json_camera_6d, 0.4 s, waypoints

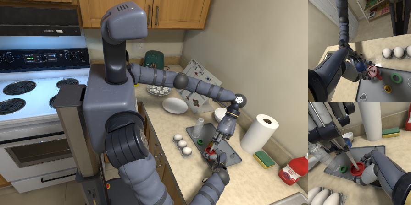R 320 282 928, -33 -6 94, 93 -15 32, 31, tips 16 15 124, 15 77 125, 6 45 63, -10 43 56, -22 42 51. L 328 190 860, -9 79 60, 55 -46 69, 33, tips 16 -23 124, 24 -70 125, 6 -72 125, -10 -43 56, -22 -42 51. Base. Camera 1719, 9 -79 -61
{"right": {"position": [0.320, 0.282, 0.928], "rotation": [-0.125, -0.987, -0.104, 0.935, -0.152, 0.321], "gripper": 0.031, "thumb": [0.016, 0.015, 0.124], "index": [0.015, 0.077, 0.125], "middle": [0.006, 0.045, 0.063], "ring": [-0.010, 0.043, 0.056], "little": [-0.022, 0.042, 0.051]}, "left": {"position": [0.328, 0.190, 0.860], "rotation": [-0.829, -0.393, 0.397, 0.552, -0.464, 0.693], "gripper": 0.033, "thumb": [0.016, -0.023, 0.124], "index": [0.024, -0.070, 0.125], "middle": [0.006, -0.072, 0.125], "ring": [-0.010, -0.043, 0.056], "little": [-0.022, -0.042, 0.051]}, "base": [0.000, 0.000, 0.000]}

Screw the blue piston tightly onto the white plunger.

{"right": {"position": [0.319, 0.284, 0.929], "rotation": [-0.129, -0.987, -0.097, 0.934, -0.154, 0.321], "gripper": 0.016, "thumb": [0.014, 0.036, 0.120], "index": [0.017, 0.056, 0.121], "middle": [0.006, 0.045, 0.063], "ring": [-0.010, 0.042, 0.056], "little": [-0.021, 0.041, 0.051]}, "left": {"position": [0.328, 0.189, 0.861], "rotation": [-0.925, -0.289, 0.249, 0.371, -0.536, 0.758], "gripper": 0.046, "thumb": [0.015, -0.014, 0.124], "index": [0.023, -0.078, 0.125], "middle": [0.006, -0.079, 0.125], "ring": [-0.010, -0.041, 0.058], "little": [-0.021, -0.040, 0.053]}, "base": [0.000, 0.000, -0.001]}
